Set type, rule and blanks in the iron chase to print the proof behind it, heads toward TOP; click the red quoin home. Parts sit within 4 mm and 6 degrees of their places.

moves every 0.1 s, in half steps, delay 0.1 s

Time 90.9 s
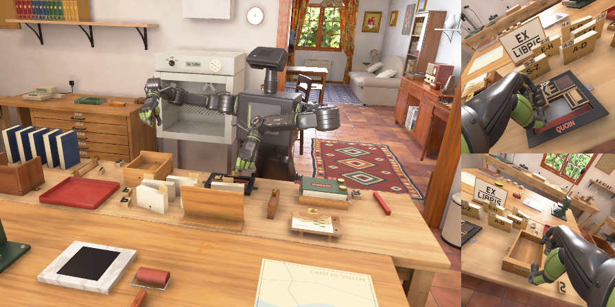C521 R420613614522595477471483406031t516515607i516578608m506543574r490540566l478539559e430598717 L509646576473596503522503597023t517479607i517427607m506455563r490457556l478458551e593580556

R494504508 L467518533
R502500501 L479510521503500499500
R504498500 L493504510
R504498502500502500500
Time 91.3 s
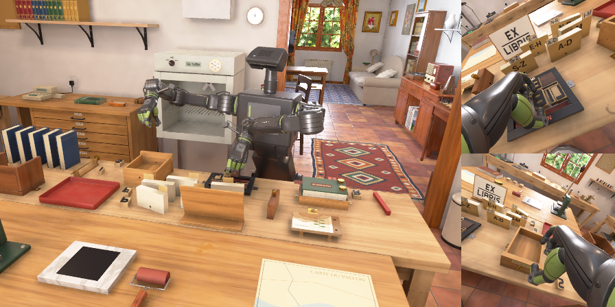C521 R418614616522595477471484406031t516515607i516578608m506543574r490540566l478539559e431599719 L502650583473596505522501598023t517479607i517427607m506455563r490457556l478458551e579585558

hold
hold
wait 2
R504496500 L504498500
R507496499 L505498498
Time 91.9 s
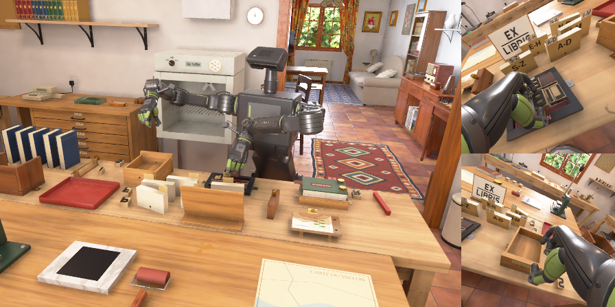C521 R418614616522595477471484406031t516515607i516578608m506543574r490540566l478539559e431599719 L502650583473596505522501598023t517479607i517427607m506455563r490457556l478458551e578585558

hold
hold
hold
L504506502494500504500e489500504
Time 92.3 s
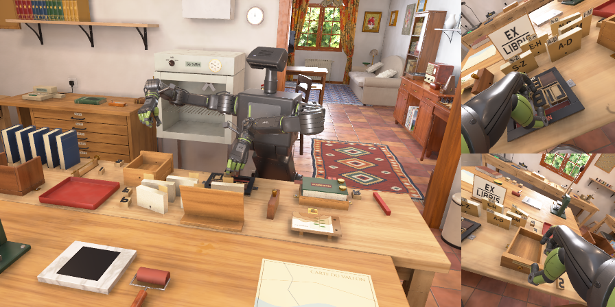C521 R419614616522595477471484406031t516515607i516578608m506543574r490540566l478539559e431599719 L503650583473596505522501598023t517479607i517427607m506455563r490457556l478458551e579585558

L504516502486500507500e480504506
L503520504481500507500
L501522503480500504500
L499518502480500504500
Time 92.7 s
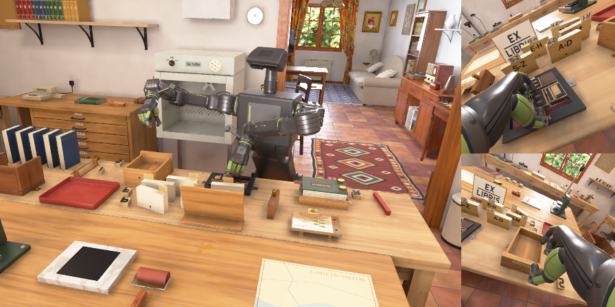C521 R419614616522595477471484406031t516515607i516578608m506543574r490540566l478539559e431599719 L503654583469595494522513597023t517479607i517427607m506455563r490457556l478458551e576586559

L498510499485500504500
L498504495492500503500
L495502491
hold
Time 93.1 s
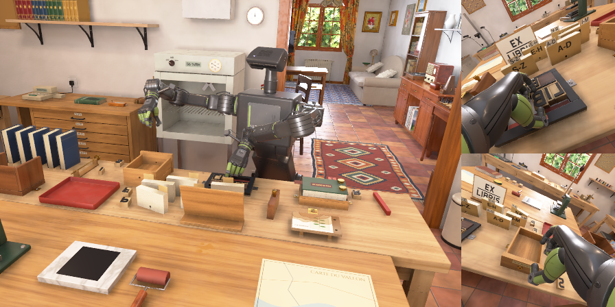C521 R419614616522595477471484406031t516515607i516578608m506543574r490540566l478539559e431599719 L501656581467593486521522595023t517479607i517427607m506455563r490457556l478458551e571588560

L500500496
hold
hold
L502498501t501495499i500505499
Lt500498500i500502500
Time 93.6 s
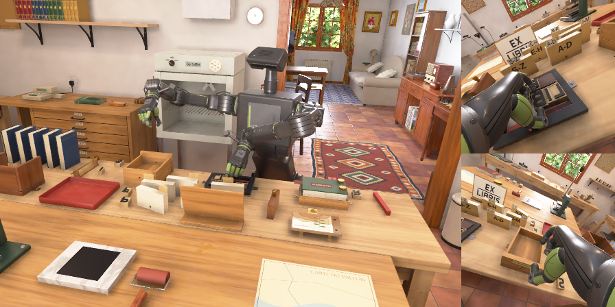C521 R419614616522595477471484406031t516515607i516578608m506543574r490540566l478539559e431599719 L501657581467593486521522595023t517480607i517427607m506455563r490457556l478458551e571589560

Lt500501500i500499500
Lt499503500i500497500
Lt498505501i500495500
hold
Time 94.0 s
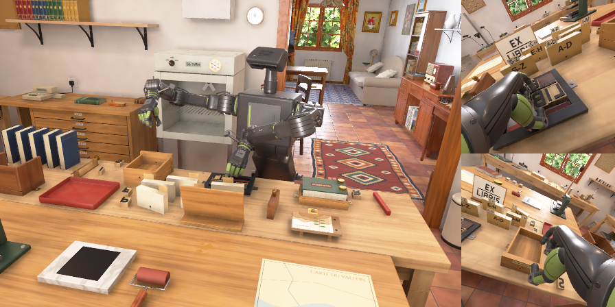C521 R419614616522595477471484406031t516515607i516578608m506543574r490540566l478539559e431599719 L501657581467593486521522595026t516481607i517425608m506455563r490457556l478458551e571589560

hold
Lt499502500
hold
Lt500502500
L502496501t501502500
L508486497
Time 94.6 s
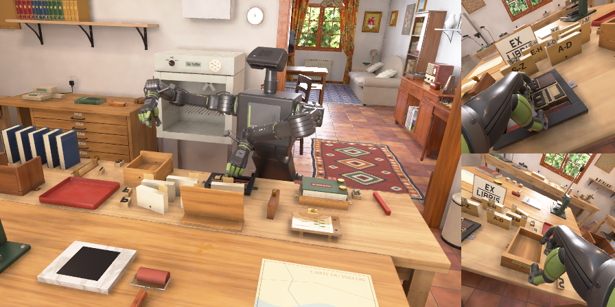C521 R419614616522595477471484406031t516515607i516578608m506543574r490540566l478539559e431599719 L501656581467594486521522595031t515485607i516422608m506455563r490457556l478458551e571589560

L515472492m500500501r500501501l500500501e513476500
L530462479t500499500m500501505r500502504l500500503
L548456465m500502507r500501503l500501503
L564452449503502499500i499500500m500502508r500502506l501502505e605462484
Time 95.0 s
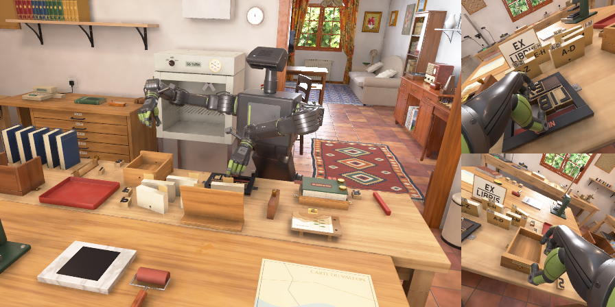C521 R418614616522595477471484406031t516515607i516578608m506543574r490540566l478539559e431599719 L504652578467594486521522595033t516486607i516422608m506455564r490458557l478459552e576584559

L576450434503504499500m500500506r500501504l500501503e630458491
L579448427503504499500m500500504r500500504l500500503e645464503
L577448426503504499500r500500502l500500502e644474518
L576446424503504499500r500500502e643482531
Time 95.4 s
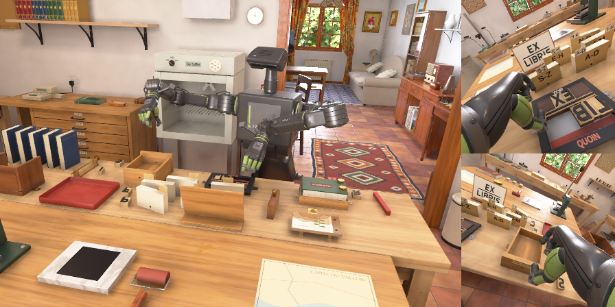C521 R419614616522595477471484406031t516515607i516578608m506543574r490540566l478539559e431599719 L519641564468594488524520595031t516485607i516422608m506457573r490459563l478460557e604576557

L576448424504504500500m500500501r500500502e633492541
L578448424504504500500r500500502l501500501e621502549
L580448425503506499500e610510553
L581448428503506499500r500501501e592514553
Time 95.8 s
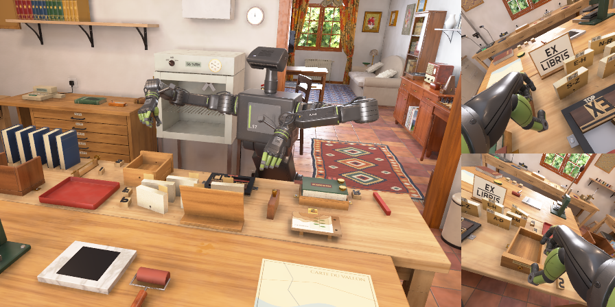C521 R419614616522595477471484406031t516515607i516578608m506543574r490540566l478539559e431599719 L536630547468594492527517595031t516485607i516422608m506457574r490459565l478460558e634574566

L582448431504506500500l500501501e578520551
L586448432504506500500e568524548
L588448436503506499500e553520543
L593458440504506497500
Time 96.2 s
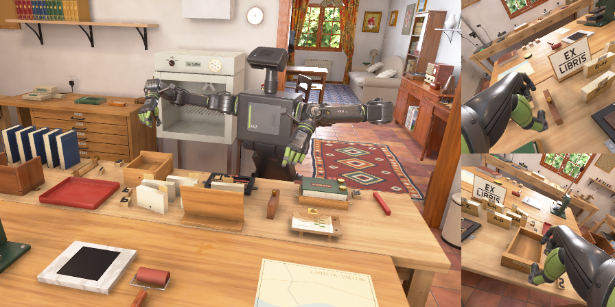C521 R419614616522595477471484406031t516515607i516578608m506543574r490540566l478539559e431599719 L554618531467594496531515594031t516485607i516422608m506457574r490460566l479461559e652578577

L599468445505508498500
L605480448505508498500
L609490452504506497500
L613498459503506499500
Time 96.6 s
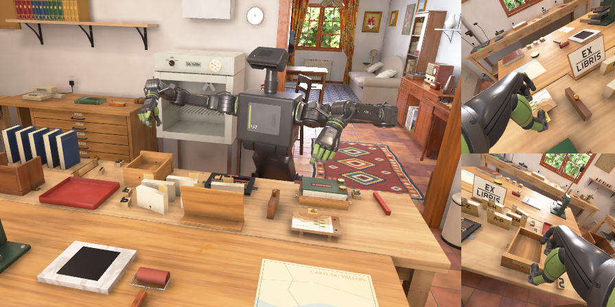C521 R419614616522595477471484406031t516515607i516578608m506543574r490540566l478539559e431599719 L575611518468595501535511593031t516485607i516422608m506457574r490460566l479461560e661584585

L615500464503506499500
L612500469503506499500
L613500472504506497500
L615500473504506497500
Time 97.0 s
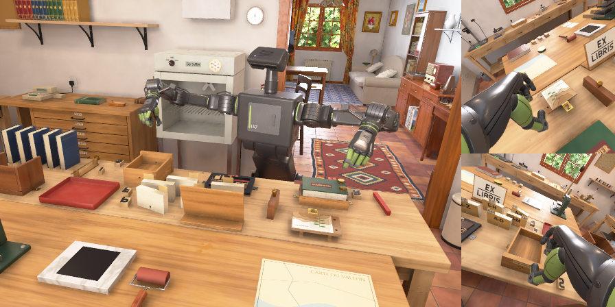C521 R419614616522595477471484406031t516515607i516578608m506543574r490540566l478539559e431599719 L601611510468595505539508592031t516485607i516422608m506457574r490460566l479461560e666590590

L614504475503506499500
L612512474
L604520472501504498500e492488494
L588524473
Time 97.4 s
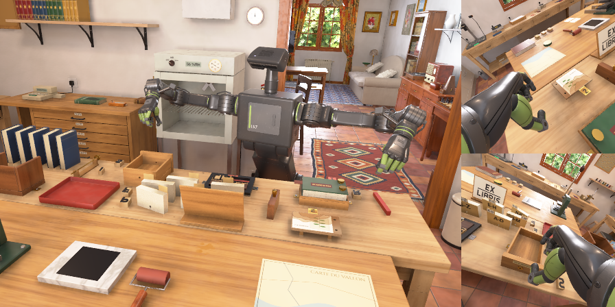C521 R419614616522595477471484406031t516515607i516578608m506543574r490540566l478539559e431599719 L626612504469595508542506590031t516485607i516422608m506457574r490460566l479461560e666592591

L569520476501502498500
R497500501 L549520481
L531512486
L514504493
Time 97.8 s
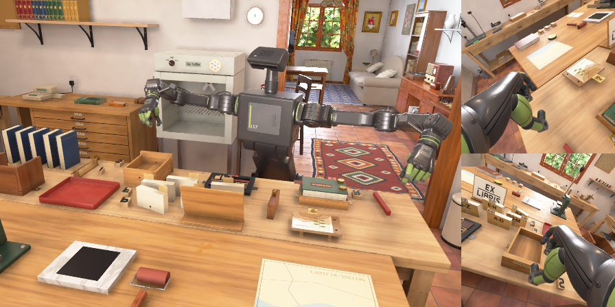C521 R419614616522595477471484406031t516515607i516578608m506543574r490540566l478539559e431599719 L643617498470595510544505590031t516485607i516422608m506457574r490460566l479461560e663589587

hold
hold
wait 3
L497498501
hold
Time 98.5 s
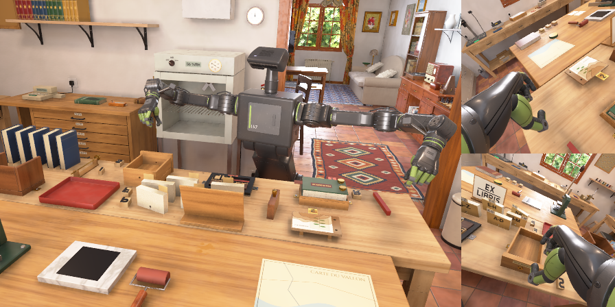C521 R419614616522595477471484406031t516515607i516578608m506543574r490540566l478539559e431599719 L645618497470595510544505590031t516485607i516422608m506457574r490460566l479461560e663588586

hold
L499498502
hold
B499497502
B495488507
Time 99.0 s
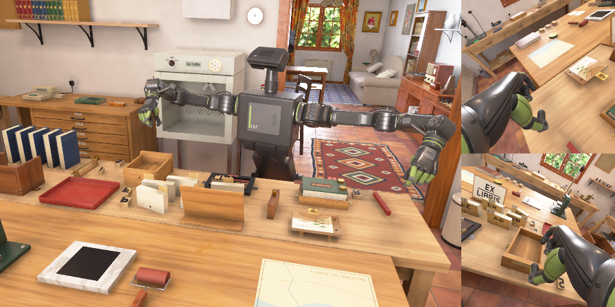C521 R419614616522595477471484406031t516515607i516578608m506543574r490540566l478539559e431599719 L644618497470595510544505590031t516485607i516422608m506457574r490460566l479461560e663588586

B489475515
B484463523
B481453529
B479447532
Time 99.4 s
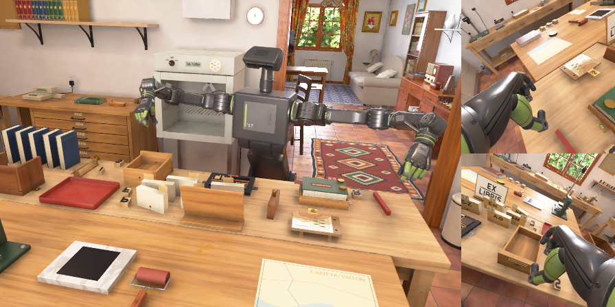C521 R413614618523595479476484404031t516515607i516578608m506543574r490540566l478539559e422599722 L645618512470595508539504592031t516485607i516422608m506457574r490460566l479461560e659589599

B478444534
B479446534
B480449532
B482456528
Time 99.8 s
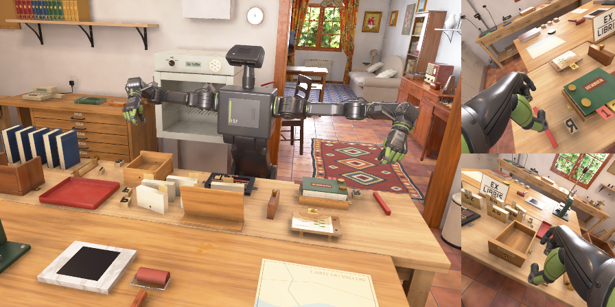C521 R399614623525595481486484402031t516515607i516578608m506543574r490540566l478539559e399599726 L641618542469595505529505596031t516485607i516422608m506457574r490460566l479461560e647588628

B486466521
B490477515
B495490507
hold
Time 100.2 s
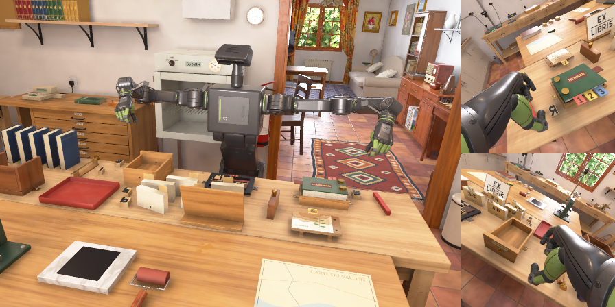C521 R391614625526595482492484402031t516515607i516578608m506543574r490540566l478539559e383599728 L637617558469595503523505597031t516485607i516422608m506457574r490460566l479461560e637588647

hold
hold
hold
hold
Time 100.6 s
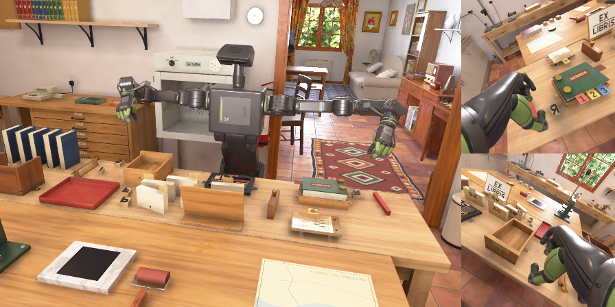C521 R394614624526595482492484402031t516515607i516578608m506543574r490540566l478539559e383599728 L639619557469595503524504597031t516485607i516422608m506457574r490460566l479461560e637588648

hold
hold
hold
R488498492 L502512501
